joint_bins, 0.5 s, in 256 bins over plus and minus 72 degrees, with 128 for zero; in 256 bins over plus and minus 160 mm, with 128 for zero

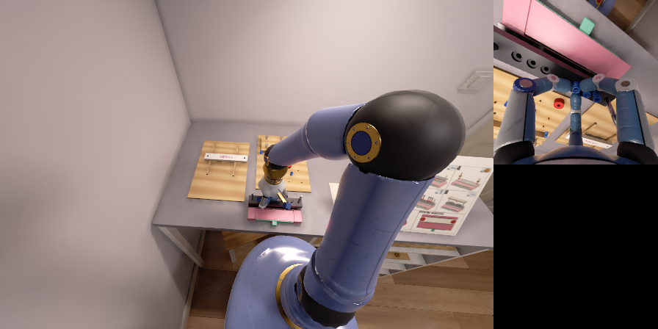R joints 2 14 22 135 -9 32 -63, 358 99 61, 0 0 -100, -1 100 0, 15, tips 0 -15 132, 14 8 132, -14 8 133. Torso joints 596. Base. Head 5 52. Camera 15 157 704, 62 5 -78, 8 -100 0

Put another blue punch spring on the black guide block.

130 127 127 122 132 134 129 31 128 127 128 128 128 128 128 128 128 128 128 128 128 128 128
